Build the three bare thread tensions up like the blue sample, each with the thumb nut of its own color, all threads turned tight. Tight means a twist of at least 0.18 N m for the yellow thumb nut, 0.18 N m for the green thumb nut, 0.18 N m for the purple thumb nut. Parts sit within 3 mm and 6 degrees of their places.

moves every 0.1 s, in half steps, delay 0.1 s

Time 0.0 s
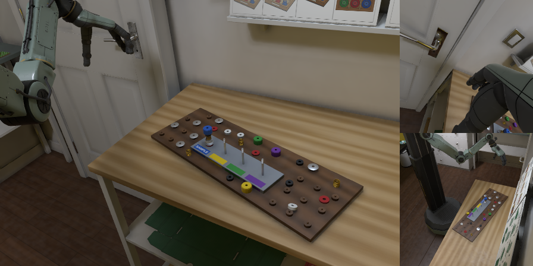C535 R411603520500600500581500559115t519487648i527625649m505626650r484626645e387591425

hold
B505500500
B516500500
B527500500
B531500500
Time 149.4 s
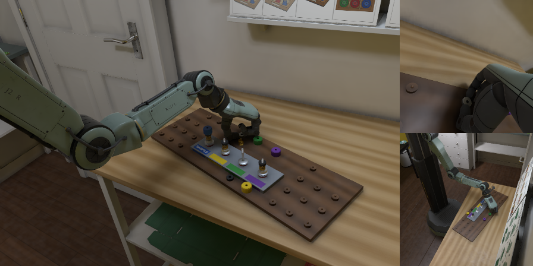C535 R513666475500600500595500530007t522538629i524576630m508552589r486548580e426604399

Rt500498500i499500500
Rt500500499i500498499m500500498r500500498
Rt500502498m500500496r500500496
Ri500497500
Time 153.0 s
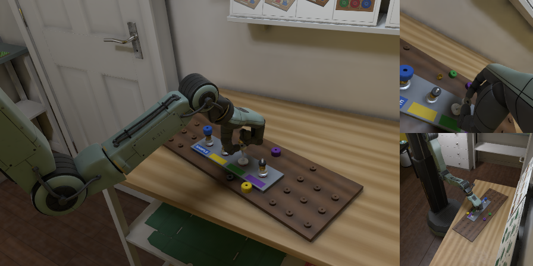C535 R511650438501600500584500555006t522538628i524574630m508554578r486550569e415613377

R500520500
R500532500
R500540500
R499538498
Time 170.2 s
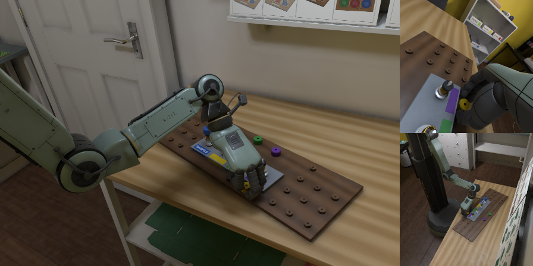C535 R510661415499600500549501413028t520533649i531580650m508580649r487549580e423609388

Rt500504500i500496500m500496500
Rt500504500i500496500m500496500
Rt500499500i500501500m500496500
Rt500505498i499498499m500499499
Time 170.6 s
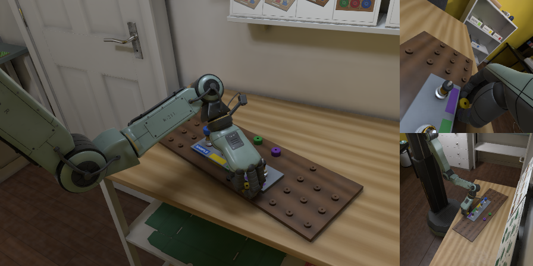C535 R510660415500600500549501413021t520536649i531577650m508576650r487549580e423609388

Rt501513496i499495498m500497498r500500497
Rt501515496i499494499m500496498r500500496
Rt501513497i499494499m500495498
Ri499493498m500494498r500500497
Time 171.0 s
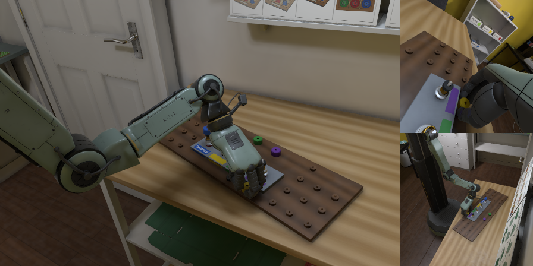C535 R510661415500600500549501413019t520538648i531577650m508576649r487549576e423609388

Rr500500497
Rr500500497
Rt501513496i499493498r500501497
R500496500t501514496r500501497
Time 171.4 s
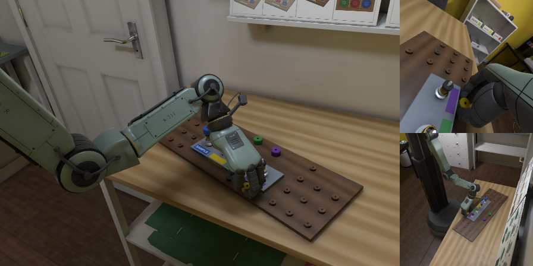C535 R510661415499600500549501413019t520538648i531577650m508576649r487549572e423609388

R500488500m499494498r500501497
R500478500i499492498r500501497
R499468503500496500500t501515496
R499456506500484500500m500493498r500501498
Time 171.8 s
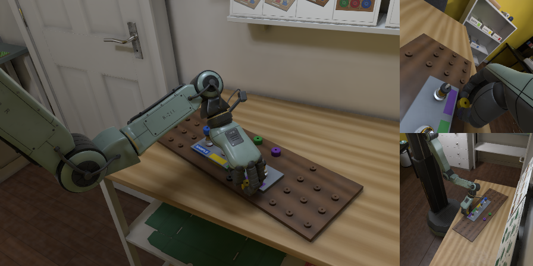C535 R510657415500600500550501413019t520538648i531577650m508576649r487550569e423609388

R497448509500472500500t501515495m500493497r500501499
R494444516500458500500t501516495i498491497m500492497
R494444521500444500500t501517495
R494454523500438500500
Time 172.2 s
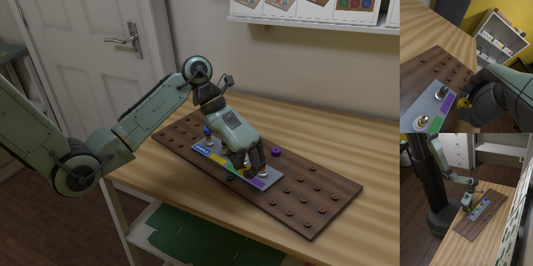C535 R510645418500600500570501429018t520538648i531577650m508576649r487551567e421610386

R494464523500434500500
R492476524500434500500
R492484524500434500500
R492492524502434499500
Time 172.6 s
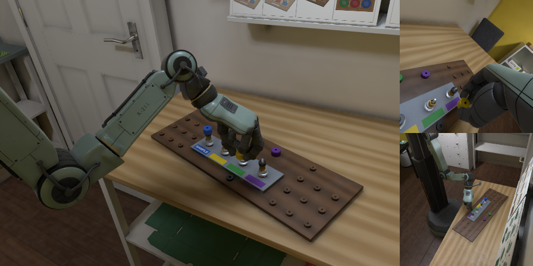C535 R508638424499600500596501471018t520538648i530577650m508576649r487551567e415612381

R494498523502434499500
R494502523503434501500
R494502523503434501500
R492500524503434501500
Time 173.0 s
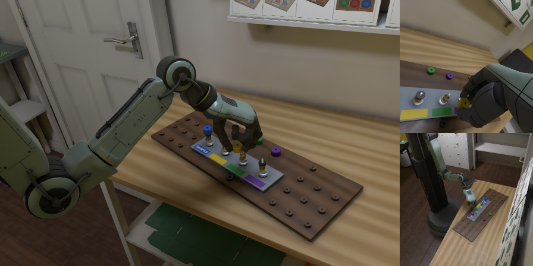C535 R506638429499600500598501521018t520538648i530577650m508576649r487551567e411614376

R492500524501434502500
R492502524500432500500
R494502523502432499500
R494502523503434501500
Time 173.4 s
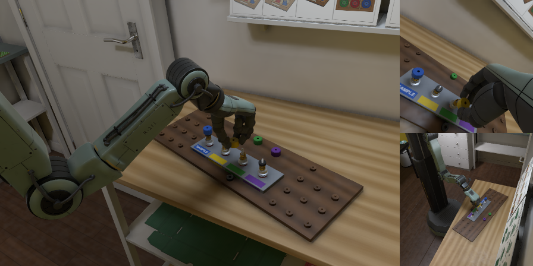C535 R505638434500600499574500567018t520538648i530577650m508576649r487551567e414613375

R492500524501434502500
R492500524501434502500
R494500523499434503500
R494502523499434503500t500516495
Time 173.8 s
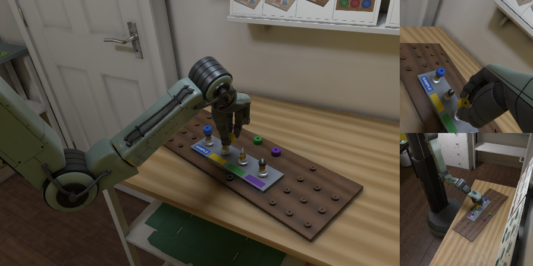C535 R503638440501600500533500594018t520538648i530577650m508576649r487551567e422611377

R493500526501434502500
R492500524501434502500
R492500524499432503500
R492500524499432503500
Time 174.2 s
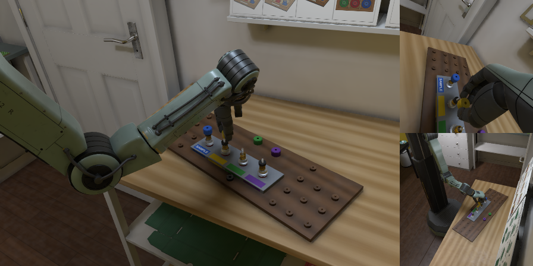C535 R501638445500600500483500599018t519538648i530576650m508576649r487551567e434606382

R494500523501436502500
R494500521501442502500
R493498519500448500500
R494498513500464500500
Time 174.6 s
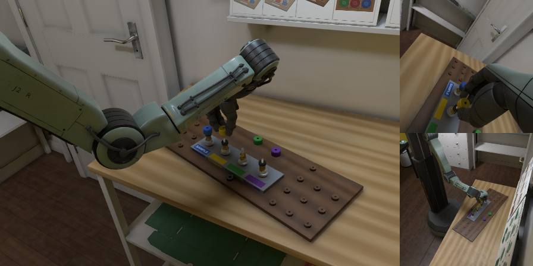C535 R500638450500600500436499577018t519538648i530576650m508576649r487551567e448596392

R498500508500480500500
R499504503500490500500
R500506500
hold
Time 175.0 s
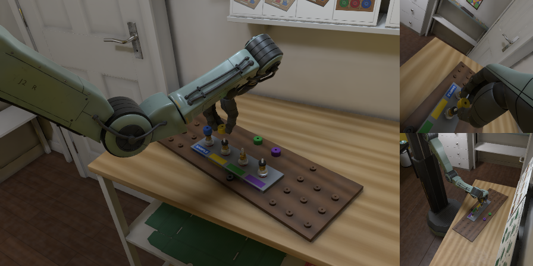C535 R499638452500600500428499570018t519538648i530576650m508576649r487551567e450594394

hold
hold
R501508497
R502516496
R501522497
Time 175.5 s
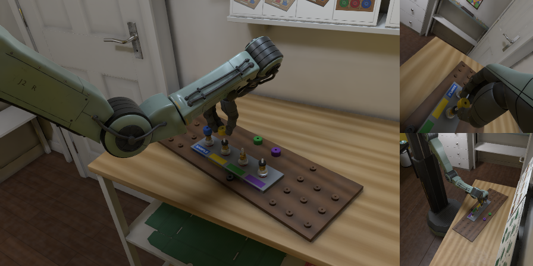C535 R500640451500600500429499570018t519538648i530576650m508576649r487551567e450594394

R500520500
R500516500499500498500
R500512500
R500510500
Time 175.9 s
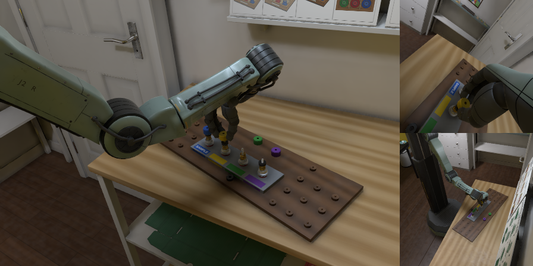C535 R500644451500600500429500570018t519538648i530576650m508576649r487551567e449595394

R500510500
hold
hold
hold
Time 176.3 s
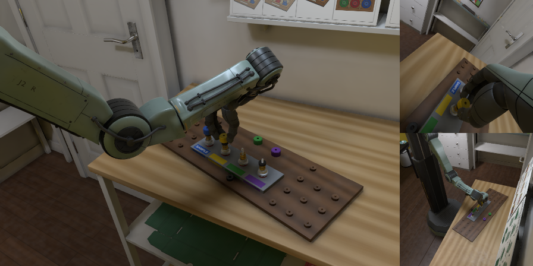C535 R500645451500600500429500570018t519538648i530576649m508576649r487551567e449595394

R499500498500538500500
R499502498500576500500
R498500497500588500500
R499500498500586500500
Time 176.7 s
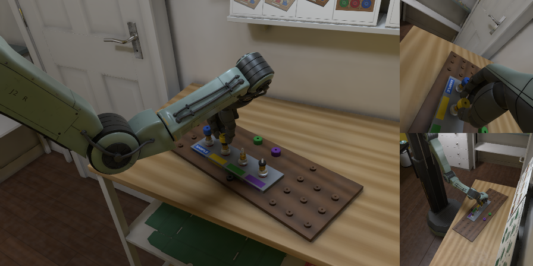C535 R500645451500600500458500591018t519538648i530576649m508576649r487551567e443600389

R497502499502584499500
R497502499502582499500
R497500499500580500500
R497500499499574498500
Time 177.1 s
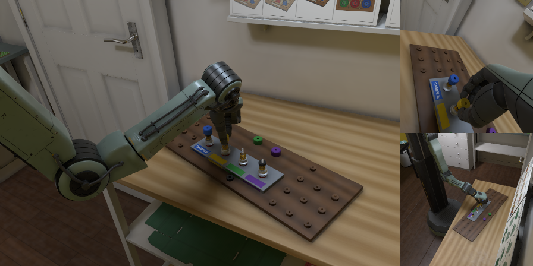C535 R499645451499600500527500596018t518538648i530576649m508576649r487551567e423610381

R498500501499570498500
R498500501499568498500
R497500499499566498500
R500502500499564498500
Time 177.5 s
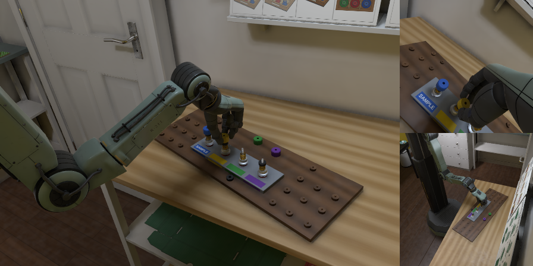C535 R499646451499600500567501575018t518538648i530576649m508576649r487551567e415612379

R500502500500564500500
R498500501500564500500t503516495m500492496
R498500501499564498500
R498500501499566498500
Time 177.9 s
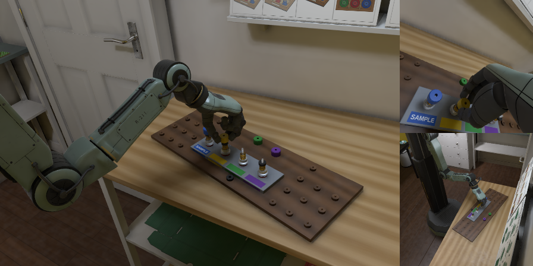C535 R499646451500600500596500529018t519538648i530576649m508576649r487551567e411613381

R498500501500568500500
R498500501500570500500
R501500502498574501500
R501500502498578501500
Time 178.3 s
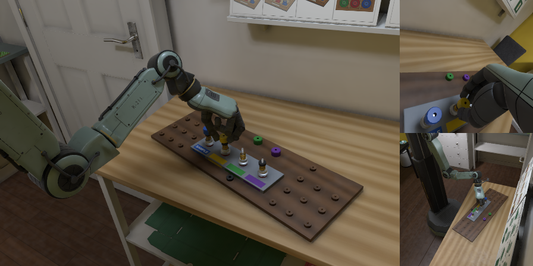C535 R499646451500600501599500483018t520538648i531577649m508576649r487551567e413611387

R501500502500580500500
R501500502500582500500
R501500502498584501500
R501500502498562501500
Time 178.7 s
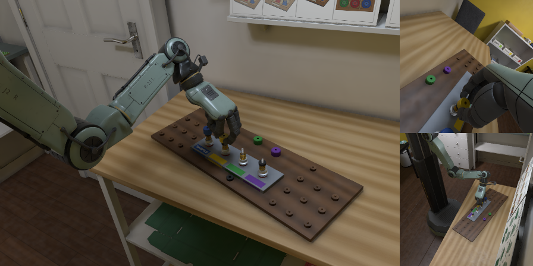C535 R499646452501600501570500429018t520538648i531576649m508575649r487551567e421605401

R500500500498528501500
hold
hold
R502500499501498502500t501512497i499494498m500495498
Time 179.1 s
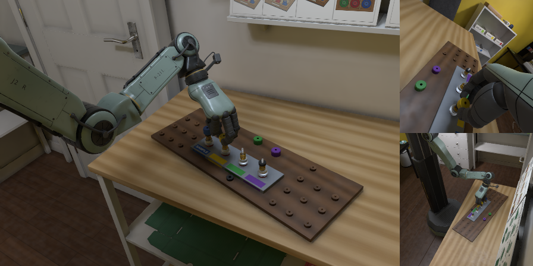C535 R499646452500600500554499416018t520538648i531576649m508575649r487551567e426601408

Rt500503499i500498499m500498499
R500500500500496500500t500499500i500501500m500501500
hold
Ri500501500m500501500
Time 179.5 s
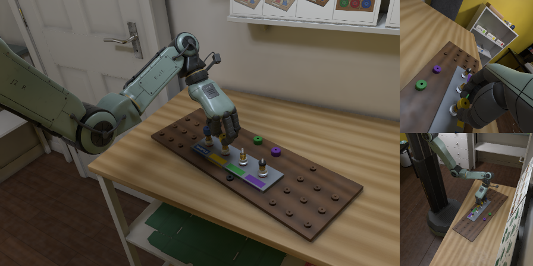C535 R499646452500600500556500417022t520536649i531578649m508577649r487551567e426601407

R500500500500492500500t500499500i500501500m500501500
R502500499500460500500t500498500i500502500m500502500
R501500497500430500500m500502500
R501500497502418499500
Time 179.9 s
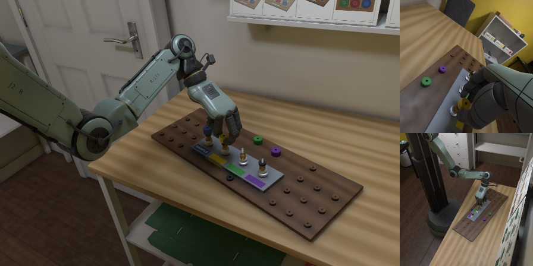C535 R499646452499600500571500430025t520535649i531579649m508578649r487551567e424603405

R501500497502416499500i500499500m500499500
R499500498500416500500
R500500500502422499500
R500500500502426499500t500499500r500499502
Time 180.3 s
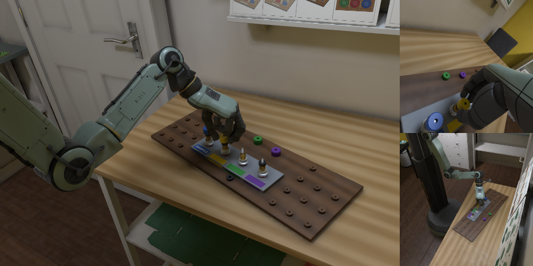C535 R499646451499600499600501492025t520534649i531579649m508578649r487551567e414611388

R501500497502428499500
R501500497502432499500m500501500r500499503
R500500500502434499500t500499500i500501500r500499506
R501498502503436501500m500502501r500499507
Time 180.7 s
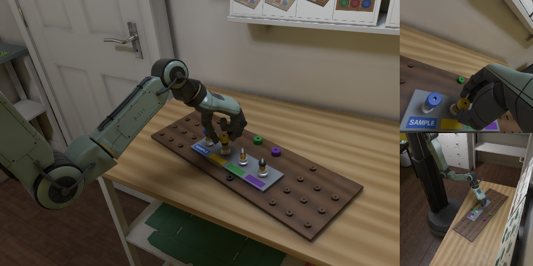C535 R499646451500600499593500537026t520533649i531579649m508578649r487550570e411613382

R500500500501436502500r500499506
R502500499500436500500r500499504
R502500499503436501500r500499503
R500500500501434502500
